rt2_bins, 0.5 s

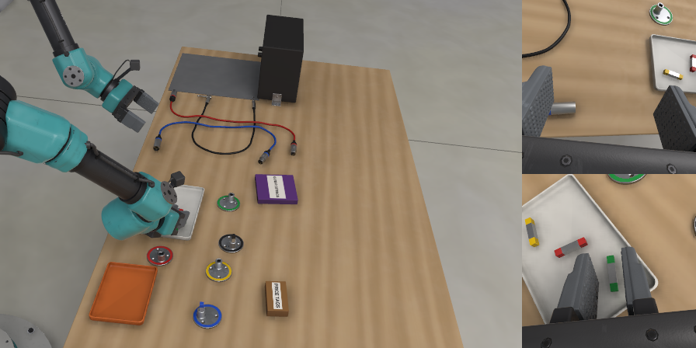R 676 -163 51, 56 60 -58, 73 -68 -1, 25. L 604 141 135, 80 -32 -51, -34 -94 5, 94. Camera 637 -1131 949, 18 77 -62, 98 -16 9

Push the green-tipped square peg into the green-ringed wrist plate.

0 128 129 111 128 128 128 206 128 128 128 128 128 128 0
